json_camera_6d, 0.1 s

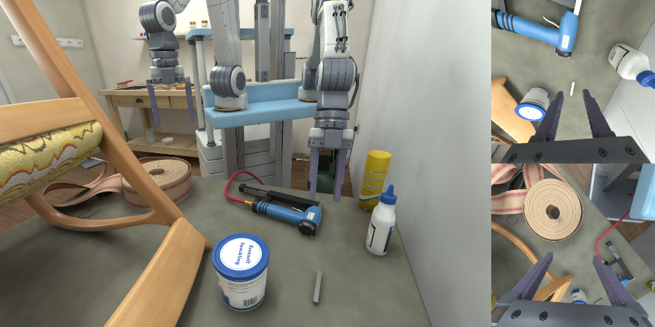R -199 -125 647, 4 91 41, 94 -17 29, 80. L 167 66 487, -6 100 8, 99 7 -14, 38. Camera 417, -4 -91 -41
{"right": {"position": [-0.199, -0.125, 0.647], "rotation": [-0.332, -0.378, 0.864, 0.942, -0.170, 0.288], "gripper": 0.080}, "left": {"position": [0.167, 0.066, 0.487], "rotation": [0.148, -0.073, 0.986, 0.987, 0.068, -0.143], "gripper": 0.038}}

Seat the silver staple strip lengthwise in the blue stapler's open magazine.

{"right": {"position": [-0.199, -0.125, 0.647], "rotation": [-0.332, -0.378, 0.864, 0.942, -0.170, 0.288], "gripper": 0.080}, "left": {"position": [0.153, 0.125, 0.456], "rotation": [0.253, 0.021, 0.967, 0.962, 0.098, -0.254], "gripper": 0.034}}
